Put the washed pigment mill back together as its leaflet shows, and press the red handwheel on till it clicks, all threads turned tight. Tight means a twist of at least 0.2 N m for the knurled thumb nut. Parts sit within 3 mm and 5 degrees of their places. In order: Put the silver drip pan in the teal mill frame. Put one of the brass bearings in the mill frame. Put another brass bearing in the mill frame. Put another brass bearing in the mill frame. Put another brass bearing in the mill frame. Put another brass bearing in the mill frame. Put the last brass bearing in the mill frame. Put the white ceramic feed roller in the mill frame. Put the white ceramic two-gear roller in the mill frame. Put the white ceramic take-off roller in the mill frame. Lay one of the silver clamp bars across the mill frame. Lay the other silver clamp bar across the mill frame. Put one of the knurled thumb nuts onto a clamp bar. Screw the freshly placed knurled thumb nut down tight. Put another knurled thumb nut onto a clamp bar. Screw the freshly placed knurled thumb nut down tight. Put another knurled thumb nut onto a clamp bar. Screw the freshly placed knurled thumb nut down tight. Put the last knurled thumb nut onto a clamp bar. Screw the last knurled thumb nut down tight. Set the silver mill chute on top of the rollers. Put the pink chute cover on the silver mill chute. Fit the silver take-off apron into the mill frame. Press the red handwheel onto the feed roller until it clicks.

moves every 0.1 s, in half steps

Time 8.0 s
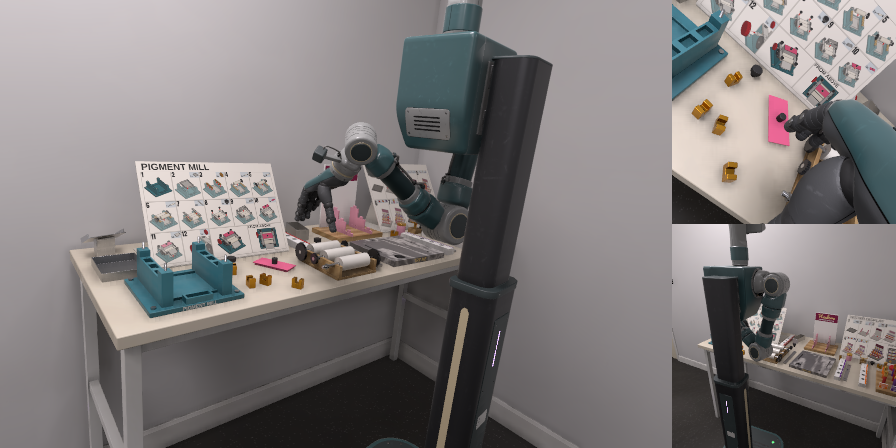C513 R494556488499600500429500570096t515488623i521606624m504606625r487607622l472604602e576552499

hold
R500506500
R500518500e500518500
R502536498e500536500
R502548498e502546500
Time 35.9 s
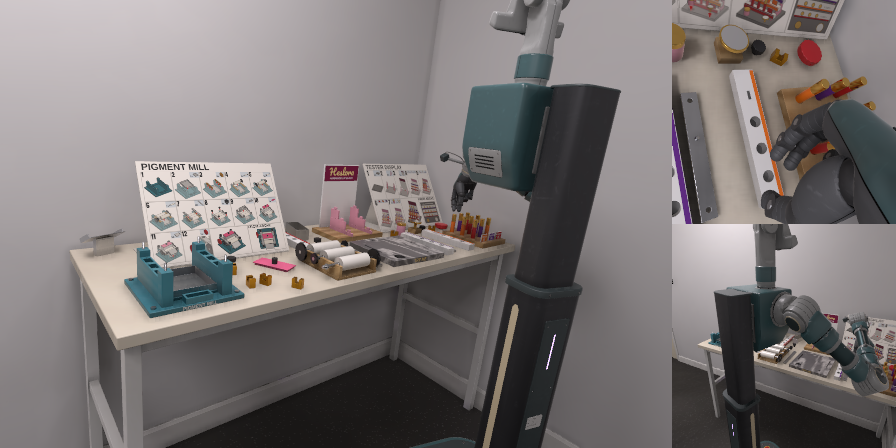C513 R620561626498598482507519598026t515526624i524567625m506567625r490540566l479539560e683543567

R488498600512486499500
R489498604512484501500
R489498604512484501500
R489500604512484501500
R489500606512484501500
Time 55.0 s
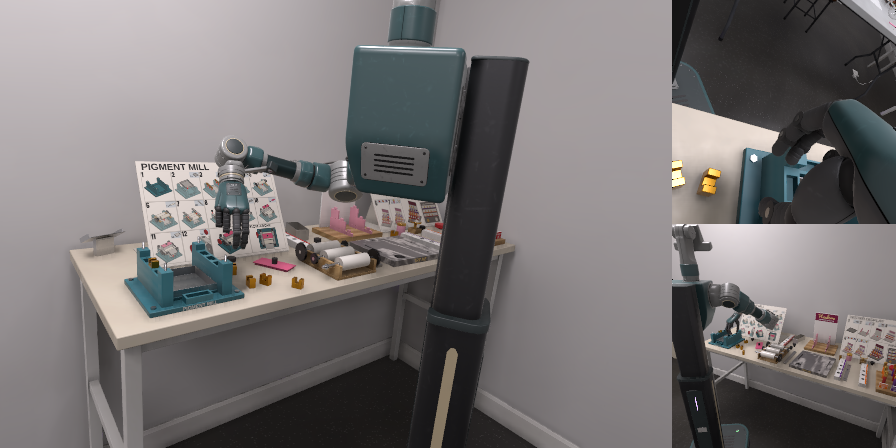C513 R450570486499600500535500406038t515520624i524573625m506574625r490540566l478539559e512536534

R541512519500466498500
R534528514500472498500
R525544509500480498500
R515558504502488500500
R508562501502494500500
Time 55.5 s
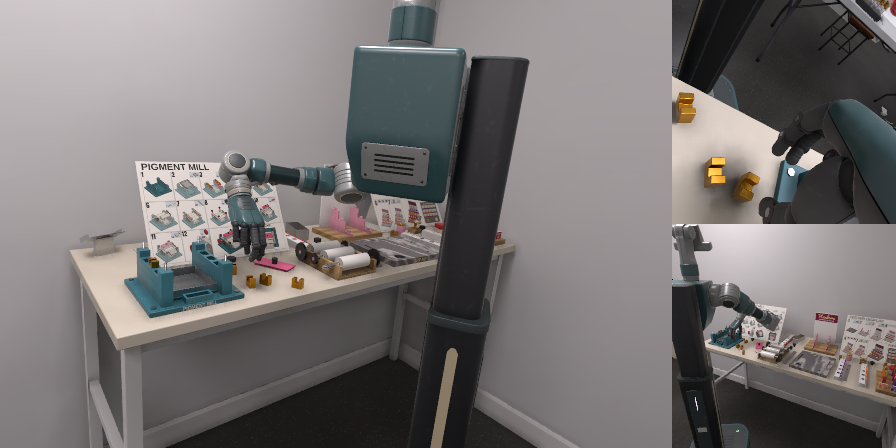C513 R457580489500600500552500415038t515520624i524573625m506574625r490540566l478539559e515537535

R506554497
R502534498
R502514498
hold
hold
R500504496
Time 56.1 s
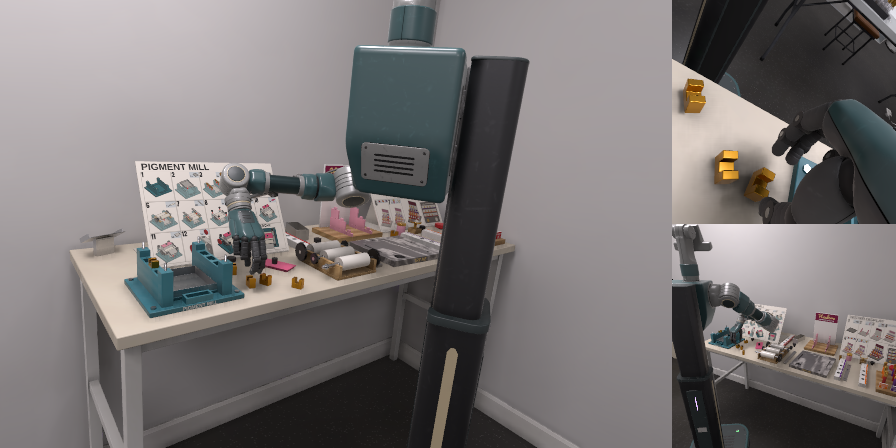C513 R457586489500600500553500415038t515520624i524573625m506574625r490540566l478539559e516540533

R497512494500498502500
R499520494
R501524496
R502524498
R502524500
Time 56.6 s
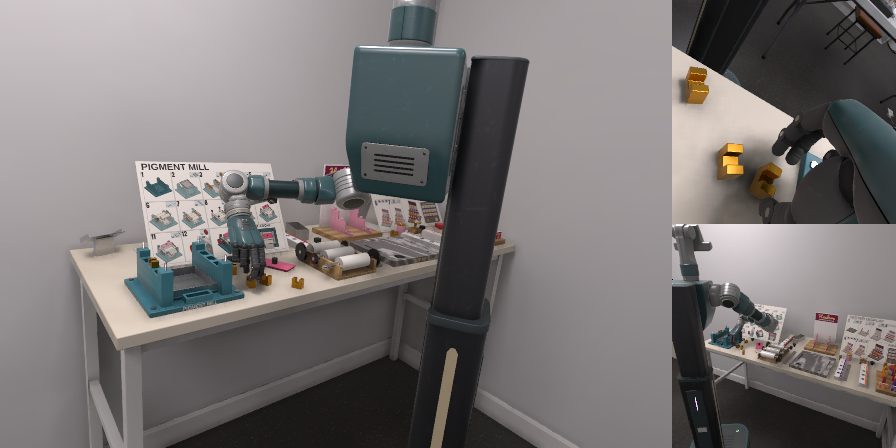C513 R456591489500600500554500416038t515520624i524573625m506574625r490540566l478539559e516541532

R502518498
R501512496
hold
hold
Rt500503500i500498500m500497500
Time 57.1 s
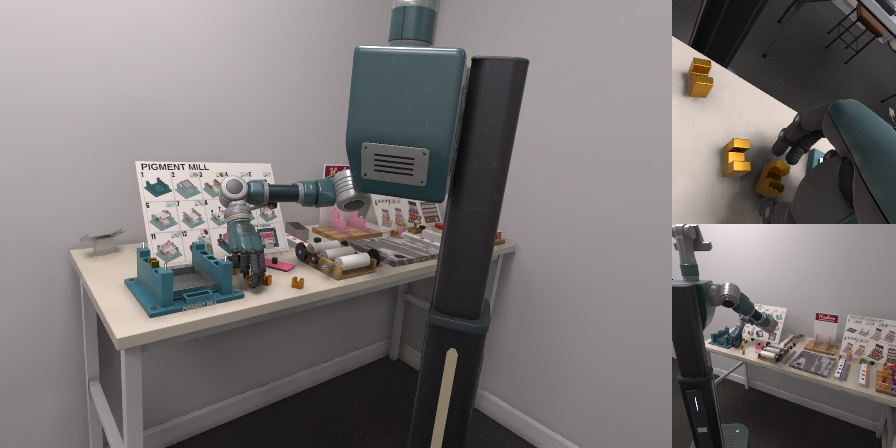C513 R456594489499600500554500416038t515520624i524573625m506573625r490540566l478539559e516542531

Rt500505500i500496500m500495500
hold
Rt500504500i500496500m500495500
Rt500504500i500496500m500495500
Ri500496500m500495500
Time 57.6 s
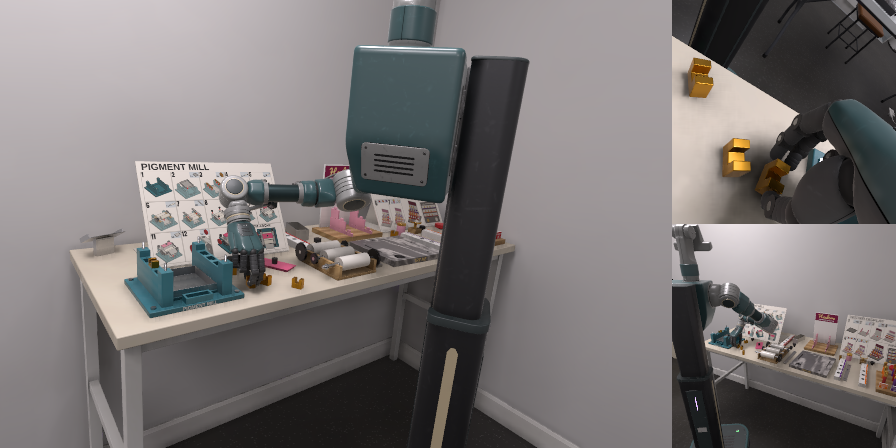C513 R456594489499600500554500416026t515526624i524567625m506566625r490540566l478539559e516542531

Rt500499500i500496500m501500500
Rt500502500i499500500m500499500
Rt501507499i499499500m500497499r500501499l501500499
Rt501512497i499497499m500495498r500500497l501501497
R502500498t501512497i499495499m500494498
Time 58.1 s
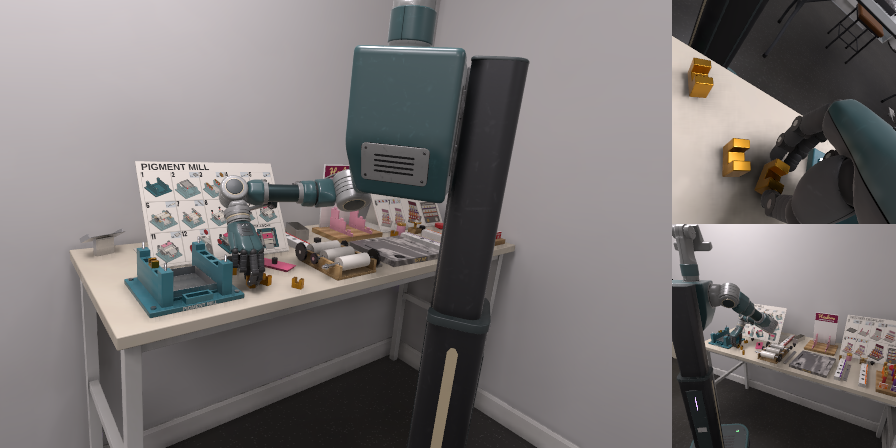C513 R456594489499600500554500416024t515527624i524567625m506566625r490540564l479539557e516542531

Rt501512497i499494499m500493498r500500497l501500497
Rr500500497l500500498
Rl500500498
Rr500500497l500500498
R500498498
R500486498r500501497l500501498
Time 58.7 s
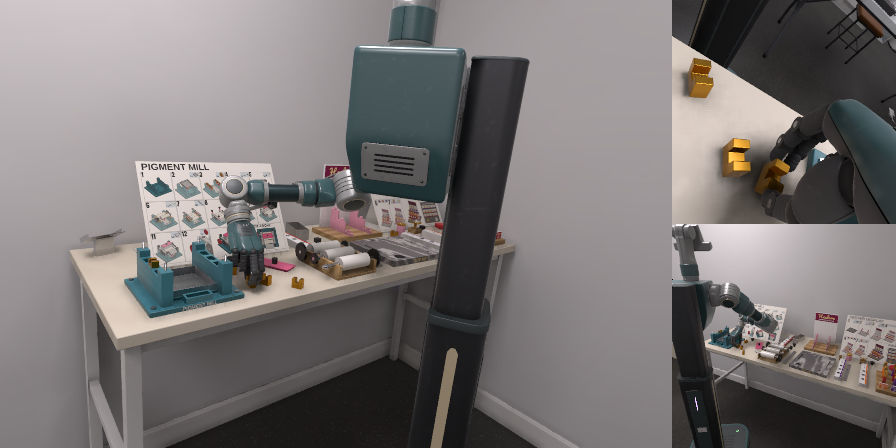C513 R456594489500600500554500416023t515527624i523566626m507565626r490540560l479539554e516542531

R500468498
R500448498
R500434498t500511497r500501498l500501499
R496426499
R488424498500498500500e476468515
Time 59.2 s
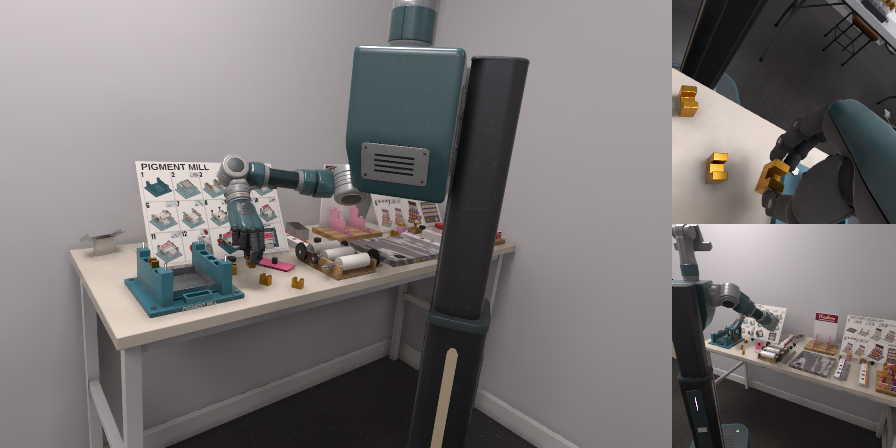C513 R456579489499600500554500416023t515527624i523566626m507565626r490541557l478541552e515538534

R471438492500496498500i500495498r499501499l500501499e457462509
R452456490500492498500e439460499
R434476484500488500500e423464483
R421490484500488500500e418464474
R428504485502488500500e426468469
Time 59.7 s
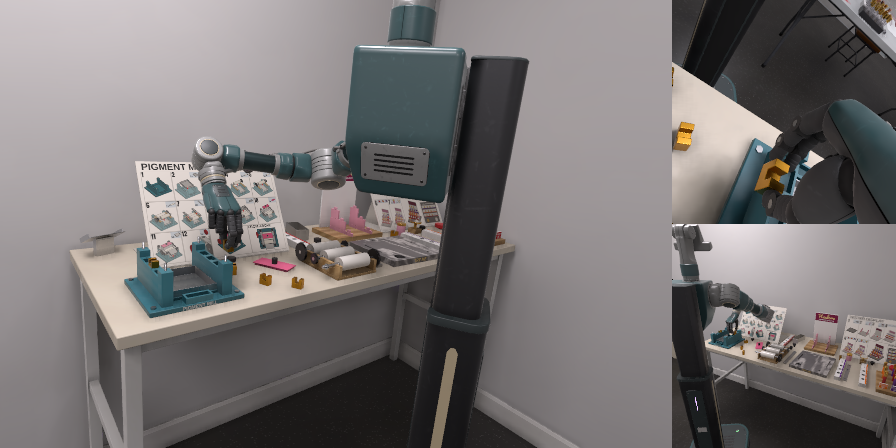C513 R442571486500600500560499420023t514527624i524566625m507565626r489542556l478542551e499529532

R442512489502490500500e442480469
R465514492500494502500e463494474
R481514494500496502500t502510498i499493498m500498499r500501500e480500482
R494510497
hold
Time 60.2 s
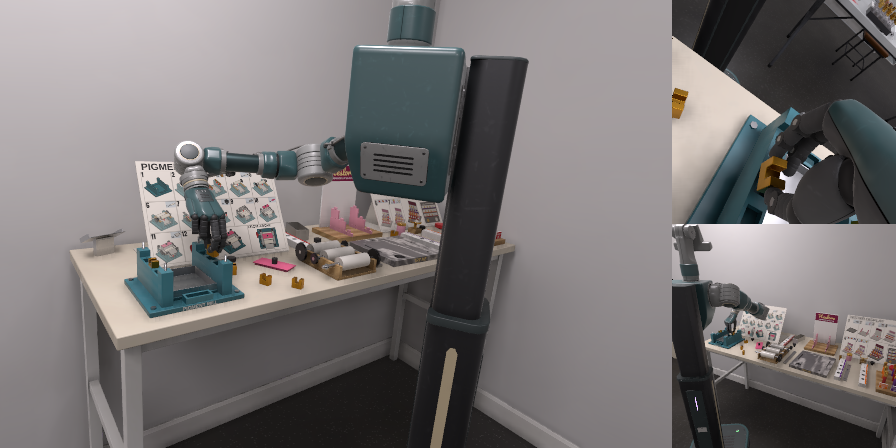C513 R433574485500600500564500423019t513530624i525567625m506560624r490543556l478542551e490526526

Rt503509498i498491498
hold
R500498498500502500500
R498500496500512498500
R497500494499522494500m500500501
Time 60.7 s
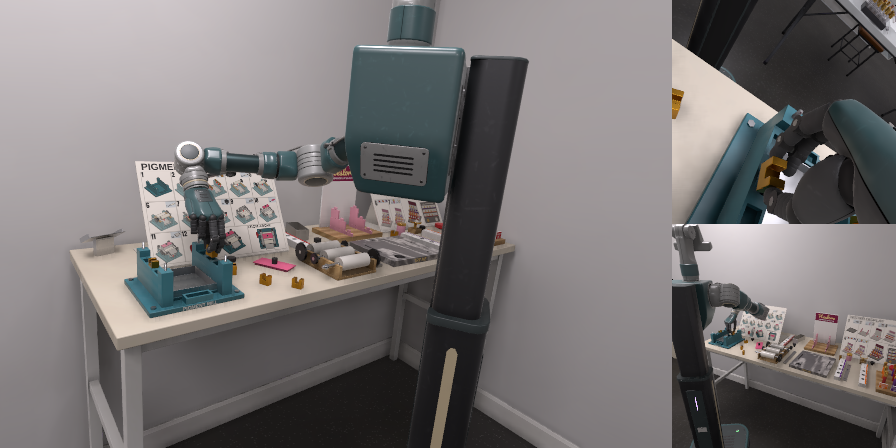C513 R433574485500600500562500421019t514530624i524567625m506560624r490543556l478542551e490527526

R498502496499528494500
R496502497499528494500
R498504496500518496500
R500506496
R501508496
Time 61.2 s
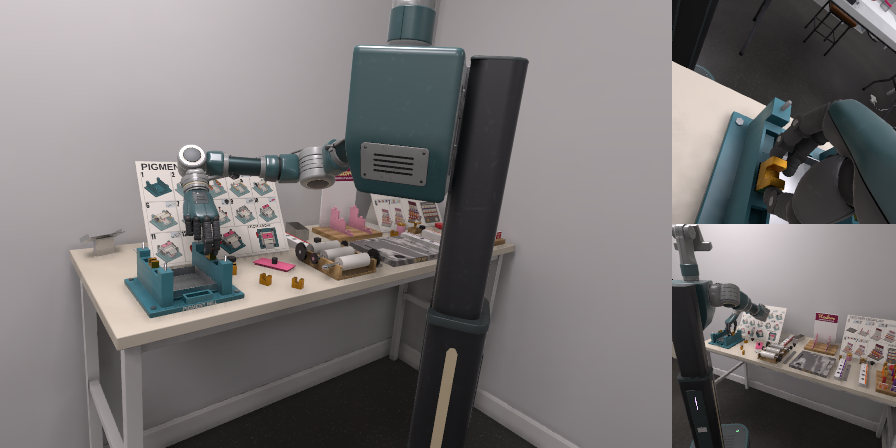C513 R432576485505600499547496412019t514530624i524567625m506560625r490543556l478542551e492528527

R501510496
R502512498
R502510498
R502506498
hold
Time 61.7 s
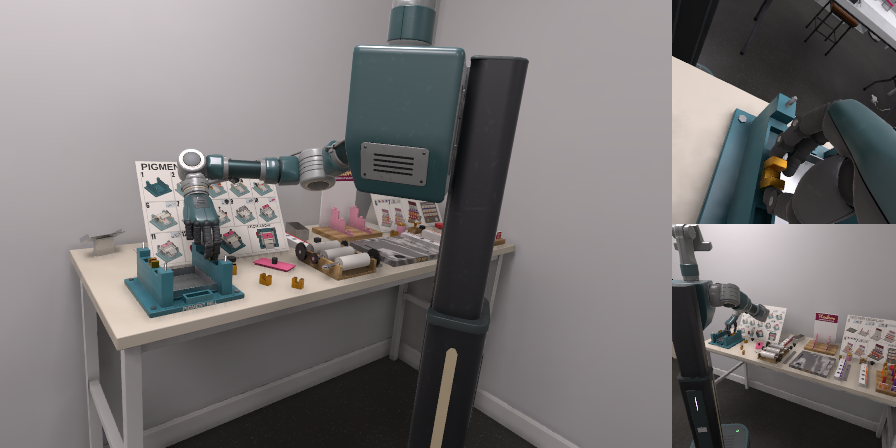C513 R432578484505600499547496412019t514530624i524567625m506560625r490543556l478542551e492529526

hold
Rt502505499i499495499
Rt500501500i500500501
Rt500499500i500501500m500501500
Rt500498500i500501500m500502500
Rt500497500i500502499m500503500
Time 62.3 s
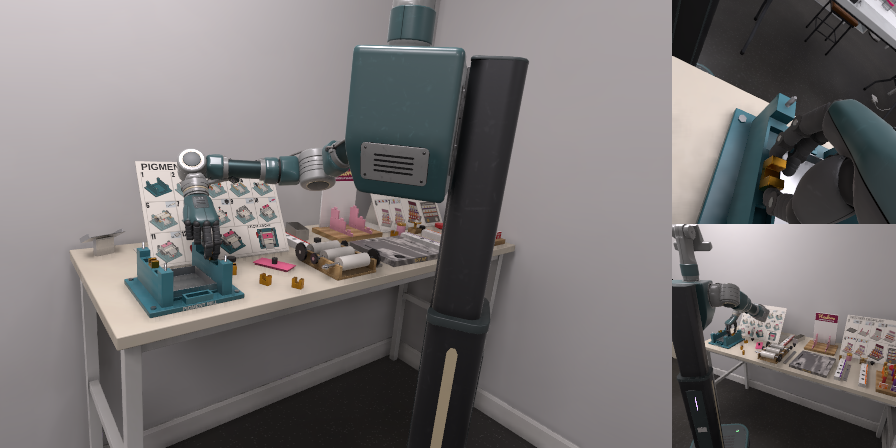C513 R432578484505600499547497412021t514529624i524569626m506561625r490543556l478542551e492529526

Rt500497500i500503500m500504500
Rt500490500i500508499m500512500r500499504l501498502
Rt501489500i499505500l500499502
Rt501488500i499502500r500498507l500499504
Rt501496500l500499503
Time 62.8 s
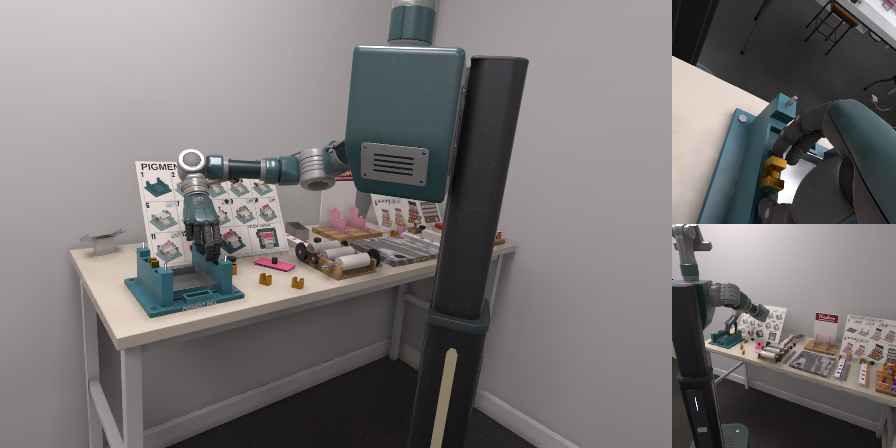C513 R432578484505600499547497412040t515519624i524575625m506573625r490542559l478541553e492529526

Rt500501500r500501503l501498504
Rr500500502l501498503
Rr500500502l501499504
Rr500499502l501500502
hold
R502494498l500500501
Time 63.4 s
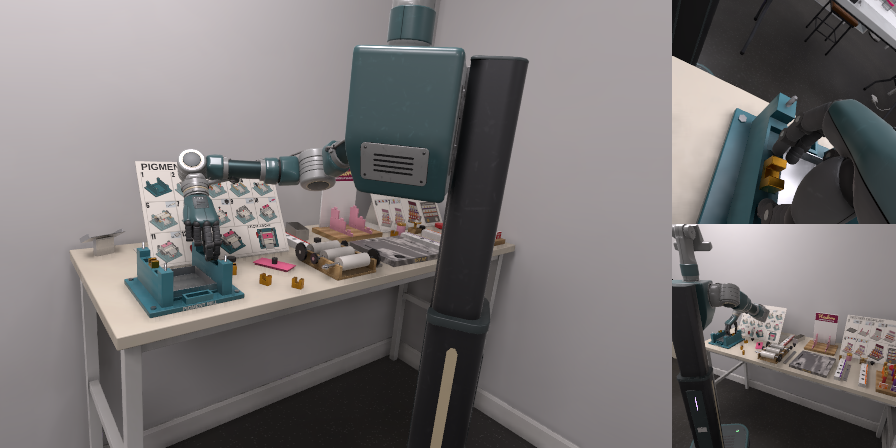C513 R432578484505600499547496412040t515518624i523574625m506574625r490541565l479539559e492529526

R502484498
R504472500500502500500
R510462499500504500500
R522462501500510502500t500504501i500495500m500496501
R539468503500516502500
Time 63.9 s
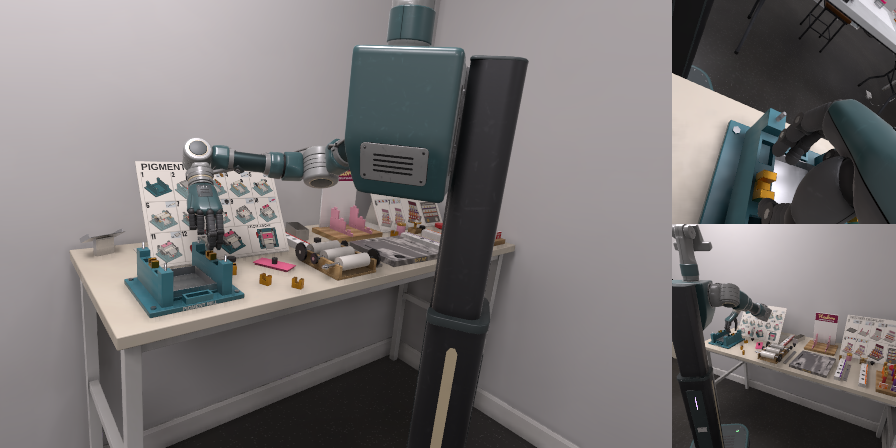C513 R434571485504600498544497410039t515519624i523573626m506573625r490540566l478539560e494528529

R558478509500524502500t500504500i500495500m500495500
R572488511500532502500t500505500i500497500m500496500e585498554
R580496512500536500500t500504499m500497499
R584498512500536500500t500501500
R584500512502538502500t500502500i500498500m500498500
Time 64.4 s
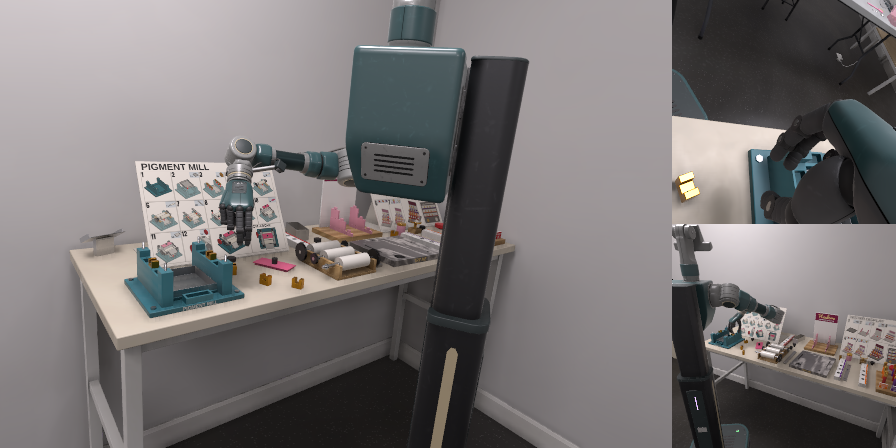C513 R452569488502600498518498402027t515525624i523568626m506567625r490540566l478539560e517527542

R584500512502538502500t500506499i500496499m500497499r500500499l501501499
R584498512500536502500t500501500i500499500m500500501r500500501l500501500
R582498514500536502500i500501500m500501500
R582502512502536500500r500500501
R578506510502534500500m500501500
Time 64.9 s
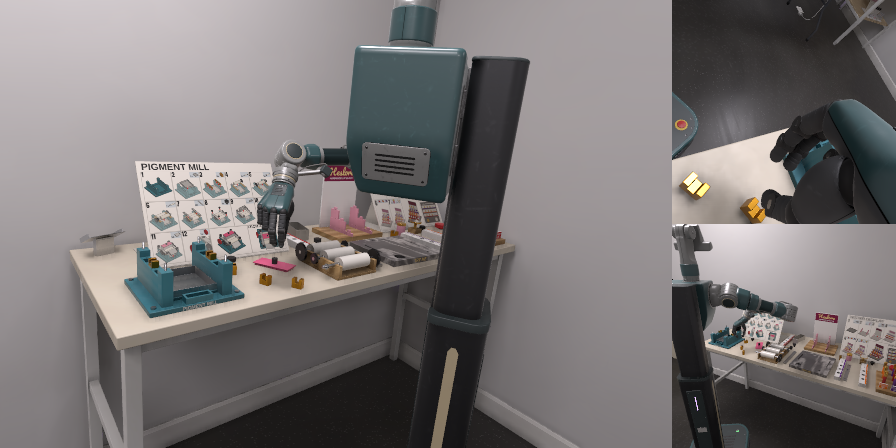C513 R473569492501600499485499401025t515527624i523566625m506567625r490540566l478539560e546516551

R568518510502530502500i500501500
R553534507500524502500
R537552503500514500500
R518566500500506500500
R508566497
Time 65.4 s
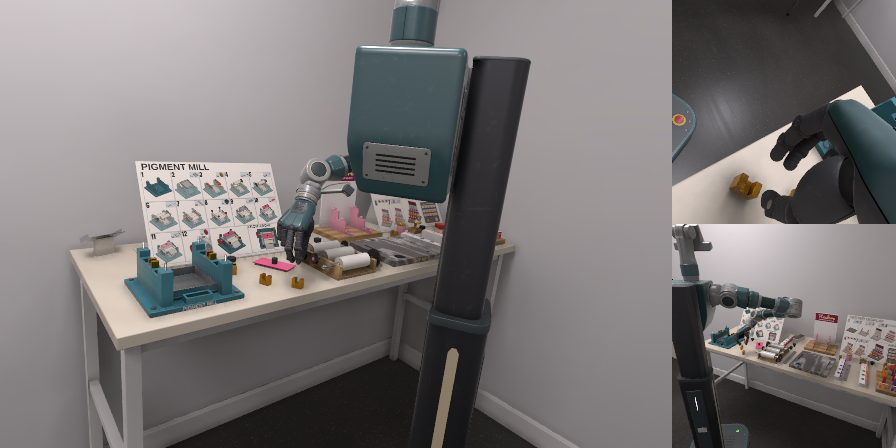C513 R485581494500600500467500406026t515526624i523567625m506567625r490540566l478539560e558506552

R504554498500502500500
R502534498
R501516496
hold
hold
hold
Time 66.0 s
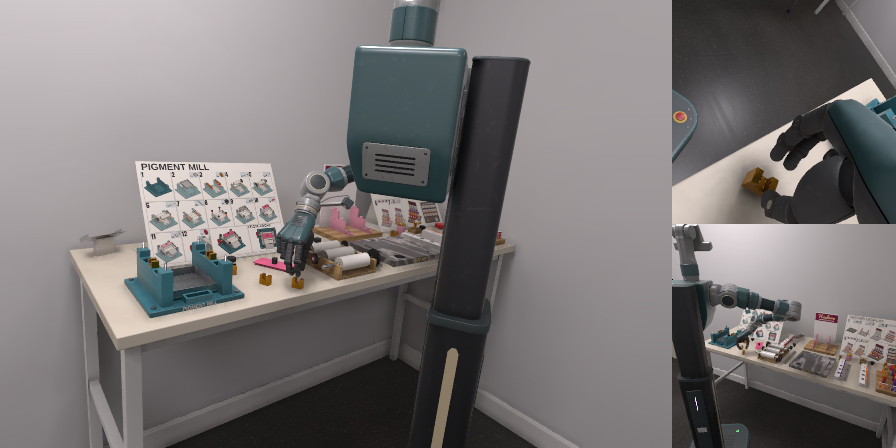C513 R485587494500600500466500406026t515526624i523567625m506567625r490540566l478539560e558510551

R502504498
R501512496502502500500
R501520496
R501524496
R502526498
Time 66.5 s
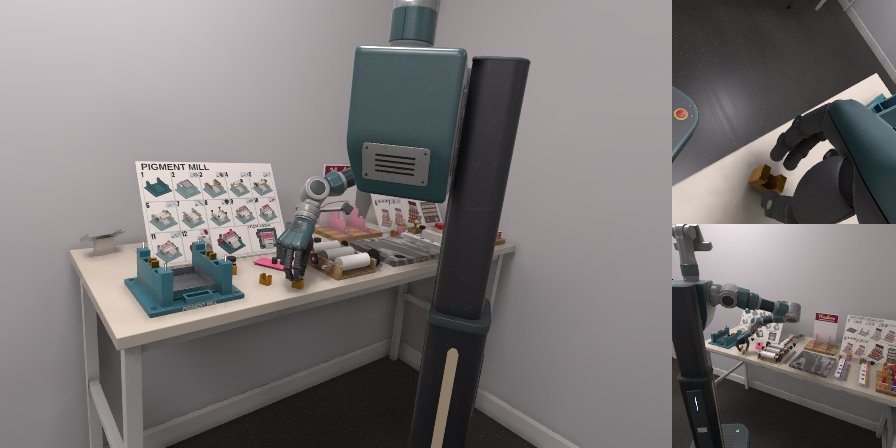C513 R485592494500600500466500406026t515526624i523567625m506567625r490540566l478539560e557512550

R501524496
R501520496
R502512498
hold
R500500498
Rt500503500i500497500m500497500
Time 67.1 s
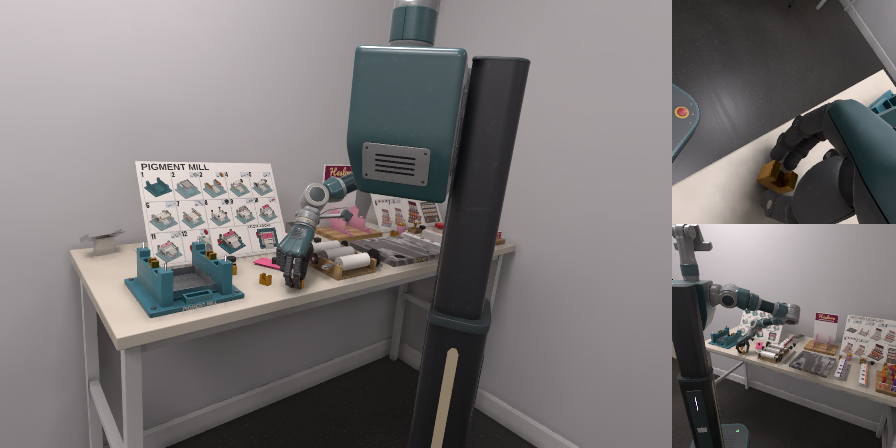C513 R485595493500600500466500406026t515526624i523567625m506567625r490540566l478539560e557515550

Rt500505500i500495500m500495500
Ri500495500m500495500
Rt500504500i500495500m500495500
Rt500504500i500495500m500495500
Rt500504500i500495500m500495500
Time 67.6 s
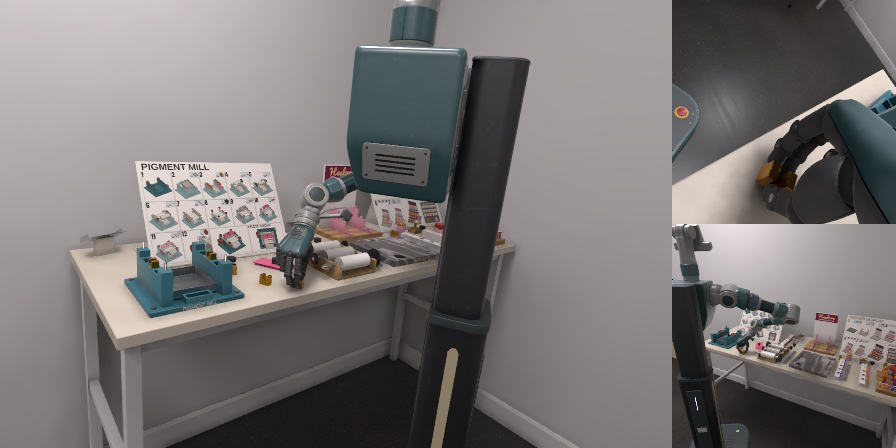C513 R485595493500600500466500406014t515532624i524561626m506561626r490540566l478539560e557515550

Rt500501500i500499500m500499500
Rt500505498i500498499m500498498r500500499l501500499
Rt501510497i499497499m500497498r500500497l501500497
Rt501512496i499495498m500495497
Rr500500497
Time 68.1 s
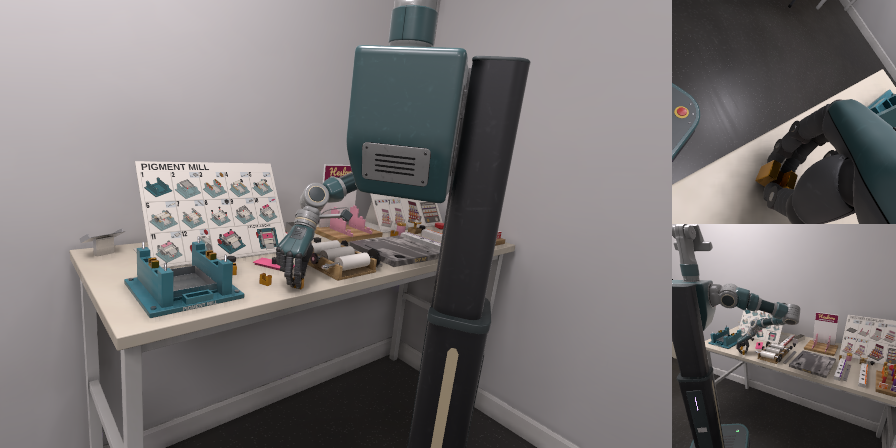C513 R485595494500600500466500406012t515533624i524560625m507560625r490540564l479539557e557515550

Ri499494498m499494498r500500497l501500498
Rl501500498
Rr500500497l500500498
Rr500500497l500500498
R502496498
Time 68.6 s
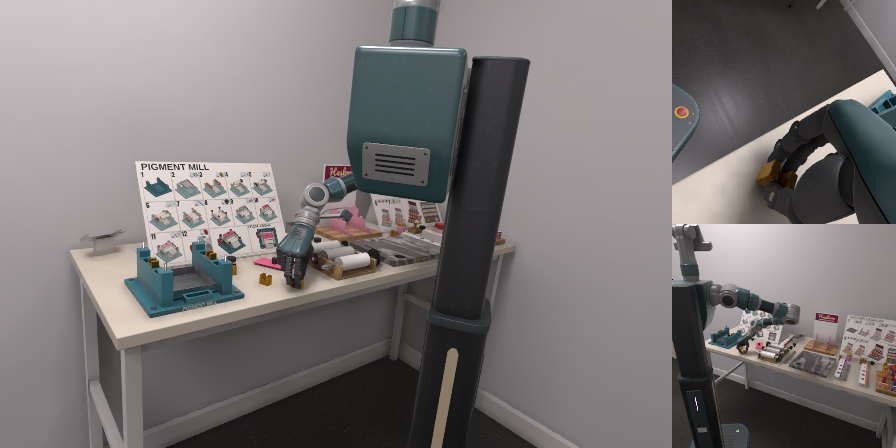C513 R485595493500600500466500406012t515533624i523560625m506559625r490540560l479540554e557515550

R502484498r500501497l500501498
R500466498
R500442498
R500426498r500501499l500501498
R496416497500502500500
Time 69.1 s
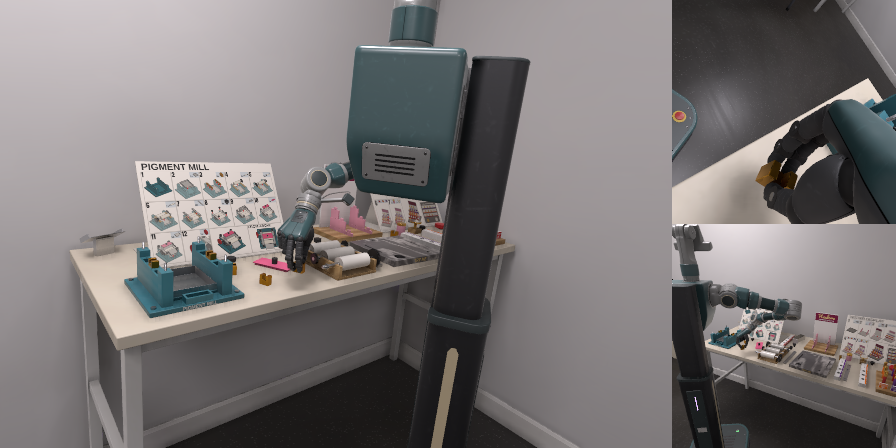C513 R485583494500600501465500406012t515533624i523560625m506559625r490541557l478541552e558509551

R489414495
R472426489500504500500r500501499
R452444486500508498500e470516502
R429468479502514498500e445546497
R410484473502516500500
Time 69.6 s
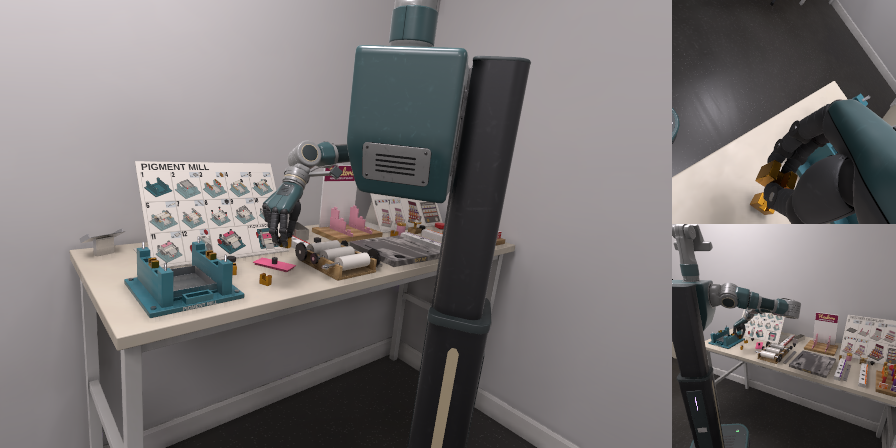C513 R474568491501600501458501409012t515533624i523560625m506559625r490542556l478541551e553509552

R400494470502518500500
R397498468502518500500
R397500468502518500500
R397500468502518500500
R395500469502518500500
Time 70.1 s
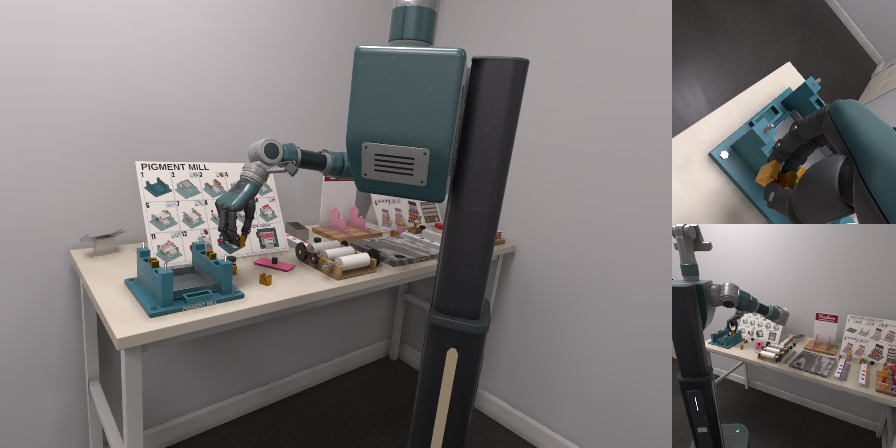C513 R447568483502600502444503417012t515533624i523560625m506559625r490542556l478541551e529526545

R397500468504520500500
R397498468504520501500
R398498470502518502500
R398498470502518500500
R398500470502518500500
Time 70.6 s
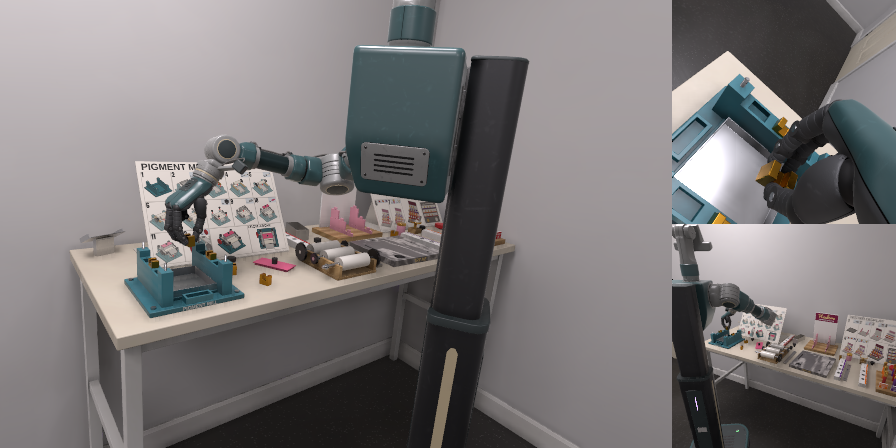C513 R419568476504600503431505428012t515533624i523560625m506559625r490542556l478541551e505532534

R404504472502518502500
R414510474502516502500
R435518480502512502500
R454526486502508502500
R479530493t500511497i499494498
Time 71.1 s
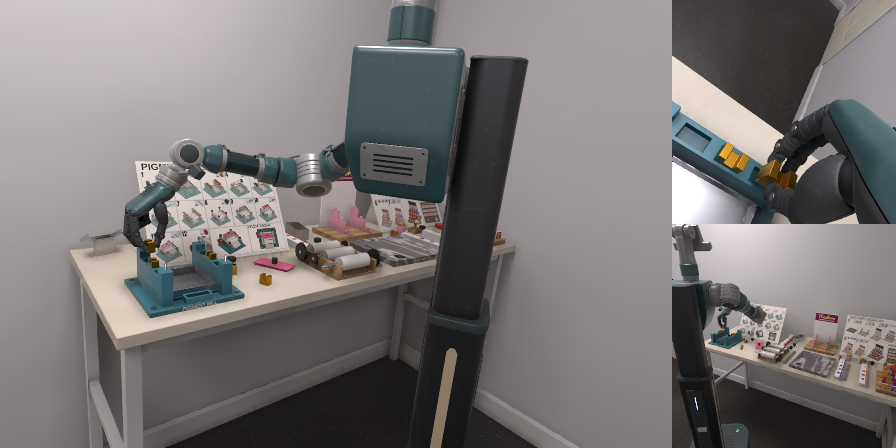C513 R402572472505600503424506435012t515533624i523560625m506559625r490542556l478541551e490533521

R494526497500502502500
R502516498
R502506498
hold
hold
R504500498495500507500
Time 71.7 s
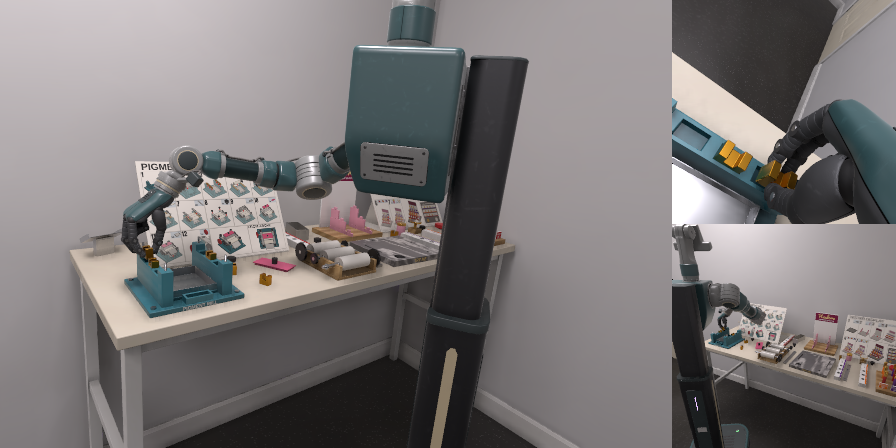C513 R400575472504600503423505436012t515533624i523560625m506559625r490542556l478541551e490534520

R506502497491498511500
R506504499493498509500
R502504498
R500506496
R500508496
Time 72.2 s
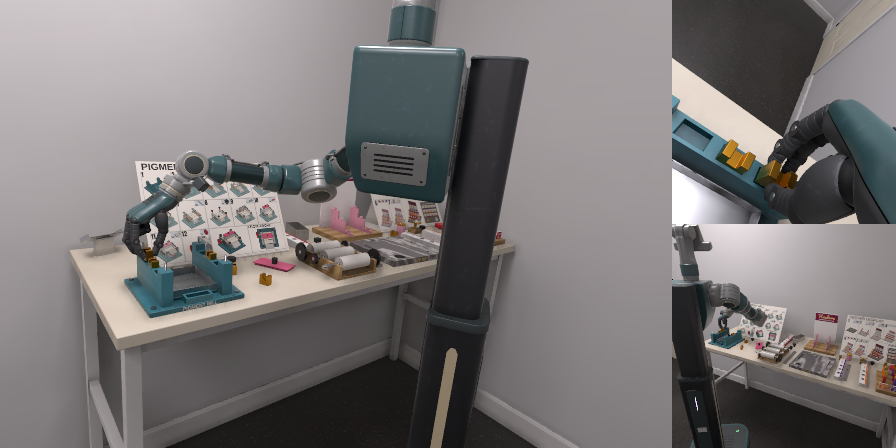C513 R401577471498600499424498435012t515533624i523560625m506559625r490542556l478541551e493536521

R502508498
R502508498
R502508498
hold
hold
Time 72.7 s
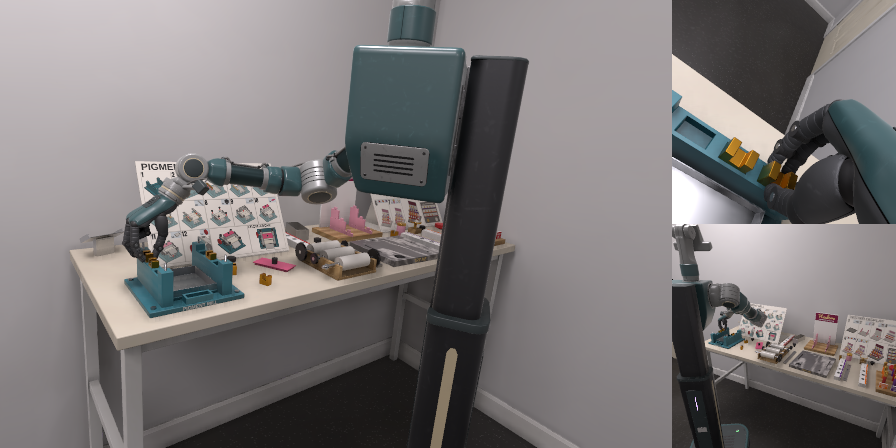C513 R401578471498600499424498435011t515532624i523559625m506559625r490542556l478541551e493537521

Rt500506499i500497499m500498499
Rt500499500i500499500m500499500
Ri500501500m500501500
Rt500499500i500502500m500502500
Rt500499500i500503500m500503500
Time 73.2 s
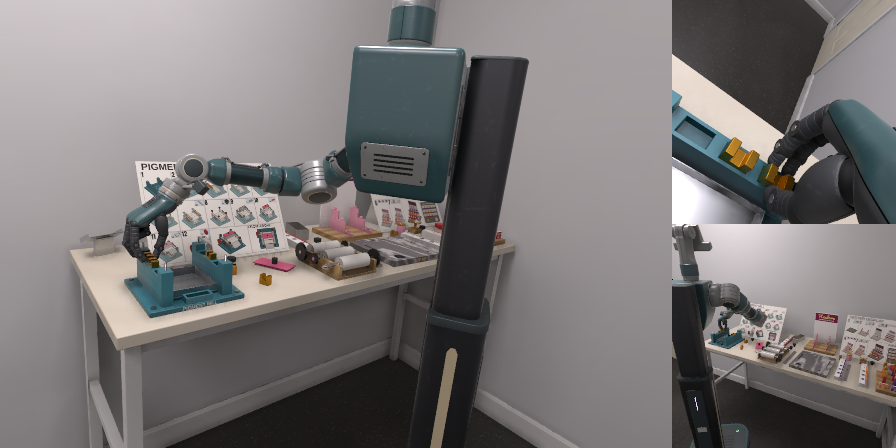C513 R401578471498600499424498435014t515530624i523560625m506559625r490542556l478541551e493537521

Rt500497500i500504500m500504500
R502500498t500495500i500507500m500508500r500500503l500500502
Rr500499504l500499503
Rr500497504l501498506
Rr500498505l500499504
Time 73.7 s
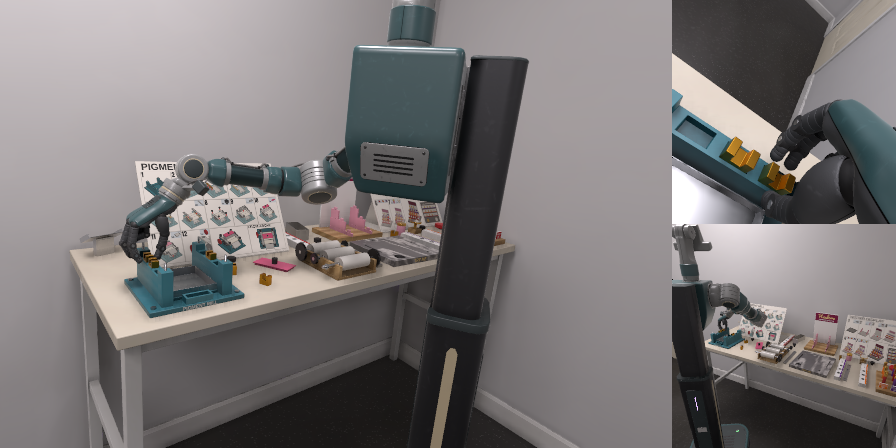C513 R401579471498600499424498435027t515526625i524568625m506568625r490541560l478540554e493537521

Rr500500504
Rr500500504l500500502
hold
Rr500500502
Rl500500502
R502494498
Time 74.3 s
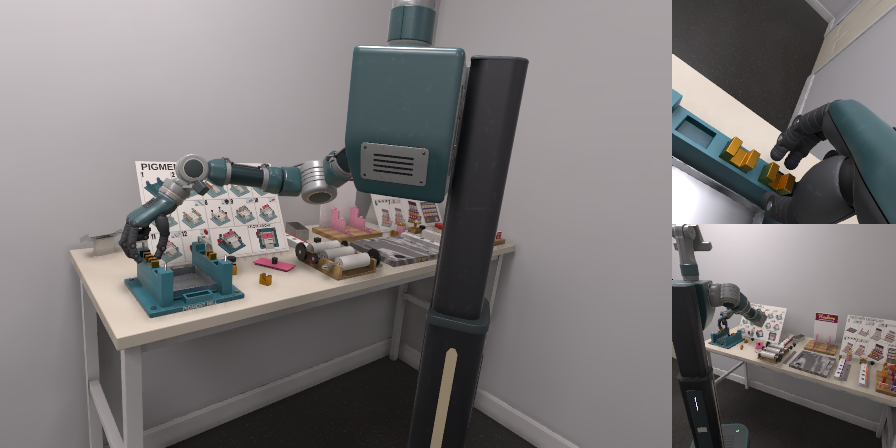C513 R401579471498600499424498435028t515525625i524568625m506568625r490540565l478540558e493537521

R502482498
R502468500l501499501
R504454501500502500500
R511450509500504500500t500501500i500499500m500499500
R525454519500506500500e514480531
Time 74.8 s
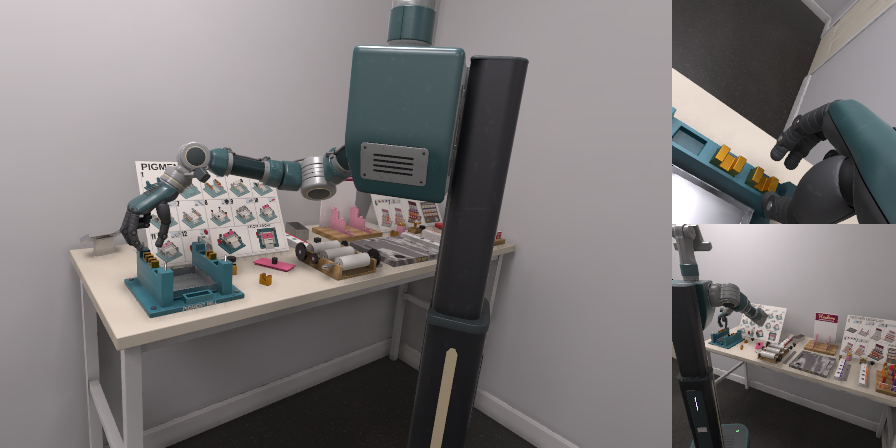C513 R401571472498600499423498436028t515525625i524568625m506568625r490540566l479539560e493534523

R543466537500512498500
R561478555500516498500
R575488567500518498500
R582496572502520500500
R584498574502522500500
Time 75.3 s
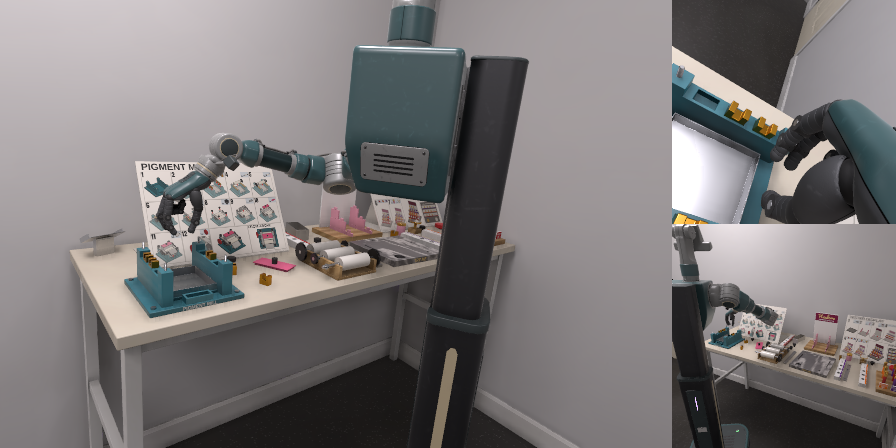C513 R418565487499600499415499448026t515526624i524567625m506567625r490540566l479539560e510531537

R586500574500522498500
R582504572500522498500
R575512565500520498500
R561528553502516498500
R545548537502510498500
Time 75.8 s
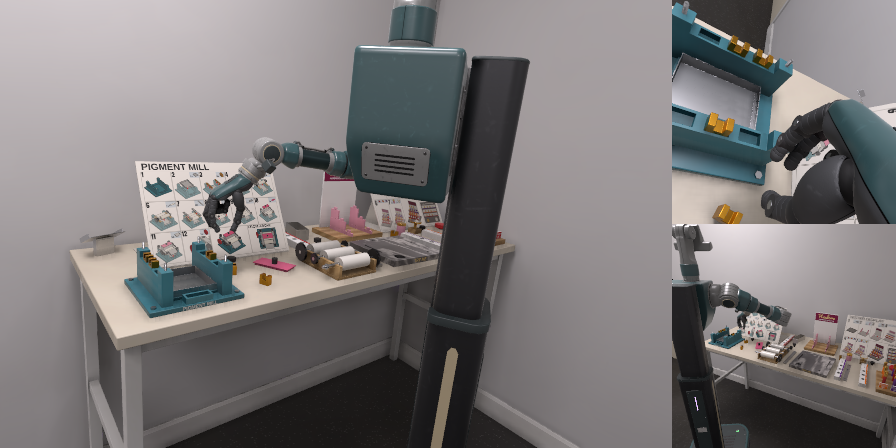C513 R436567504499600500407499463026t515526624i524567625m506567625r490540566l479539560e535525547

R527566521500506498500
R513578508
R506574501
R504558498
R502536498
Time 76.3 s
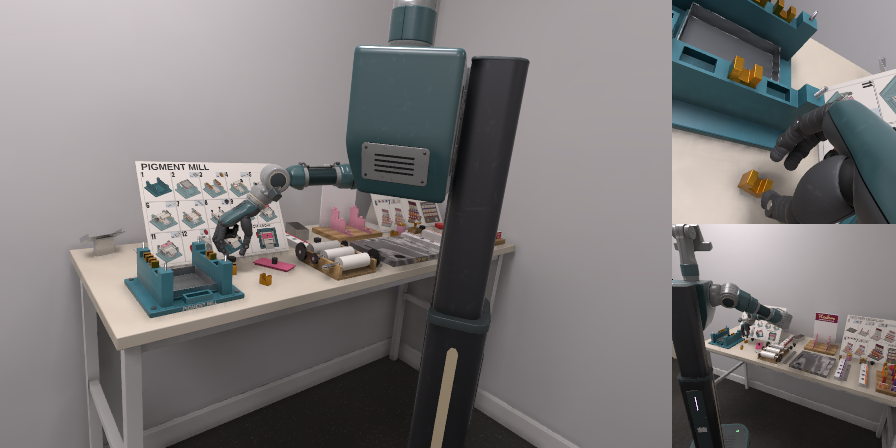C513 R441585508500600499406500467026t515526624i524567625m506567625r490540566l479539560e540529545

hold
R501504496
hold
hold
R500504498502502502500
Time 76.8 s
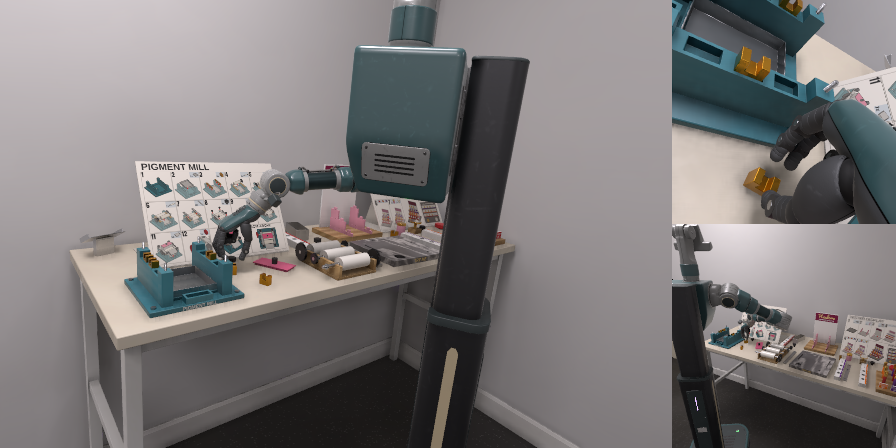C513 R441587508500600499406500467026t515526624i524567625m506567625r490540566l479539560e540530544

R500510496
R500518496
R502524498
R502526498
R502524498
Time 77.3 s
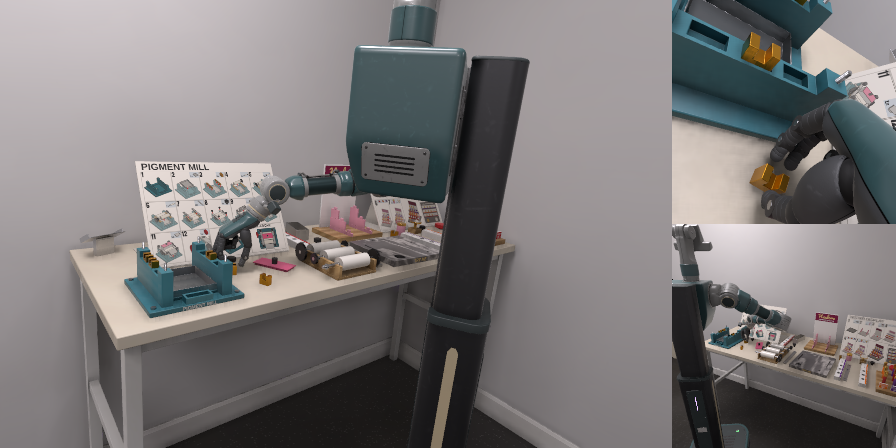C513 R441592508500600500405500468026t515526624i524567625m506567625r490540566l479539560e540532543

R501518496
R502512498
hold
hold
hold
Rt500505500i500496500m500496500
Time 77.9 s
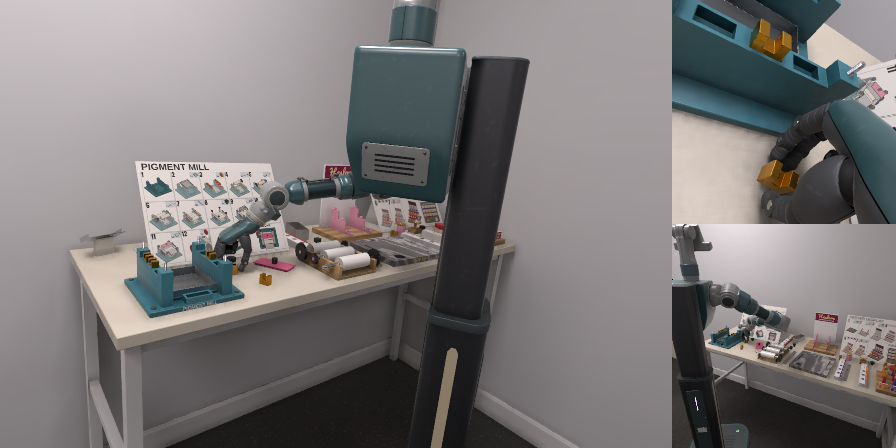C513 R441595508500600500405500467026t515526624i524567625m506567625r490540566l479539560e540533542

hold
Rt500505500i500495500m500496500
Rt500505500i500495500m500496500
Rt500505500i500495500m500496500
Rt500505500i500495500m500496500
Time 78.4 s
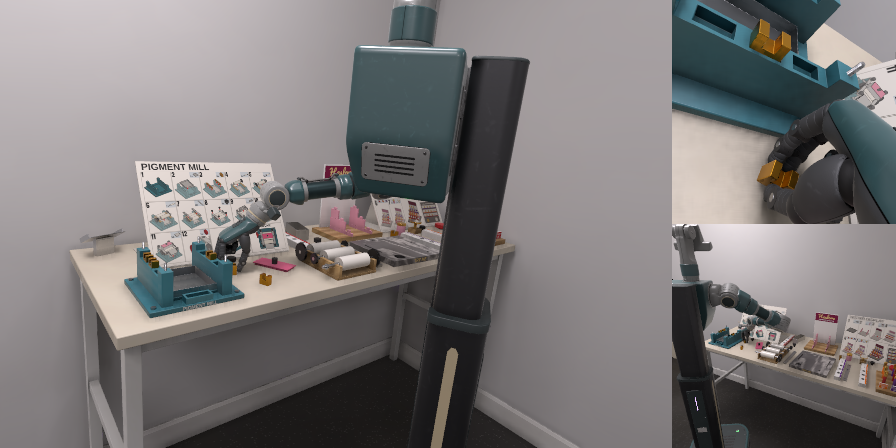C513 R441595508500600500405500468014t515532625i524561626m506562625r490540566l479539560e540533542

Rt500502499i500499500m501500500
Rt501507498i499498499m500499499r500500499l500501499
Rt501512496i499496498m500497498r500500497l500500497
Rt502513496i499495498m500495498l501500497
Ri499493498m500494498r500500497l501500497
